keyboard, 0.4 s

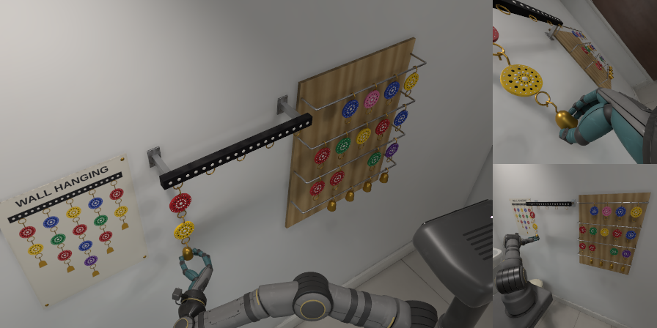R -147 1111 799, -55 0 84, 84 0 55, 28, tips 13 18 105, 18 58 106, 3 60 106. Base. Camera 2167, 0 69 72, 100 -1 0

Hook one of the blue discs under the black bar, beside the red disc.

> d57 r23 w6 z33 thumb 0 -17 0 index 0 19 0 middle 0 17 0
